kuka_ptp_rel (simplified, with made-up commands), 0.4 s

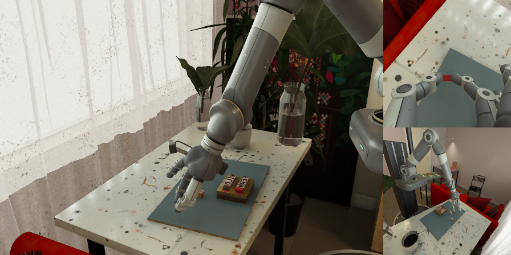R joints -15 36 3 120 46 -8 50, 622 161 66, 47 8 -88, 24 -97 3, 16, tips 0 -21 175, 30 111 167, 0 18 178, -30 112 167. Torso joints 638. Camera 426 984 615, 18 -91 -37, -98 -18 -2

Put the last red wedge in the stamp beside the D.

PTP_REL {A1 -19.06, A2 -1.65, A3 -19.24, A4 1.44, A5 11.72, A6 5.88, A7 1.87}
GRIP(0.8)
SET_index({index_x 0.0, index_y -9.5, index_z 5.3})
SET_ring({ring_x 0.0, ring_y -10.1, ring_z 5.9})
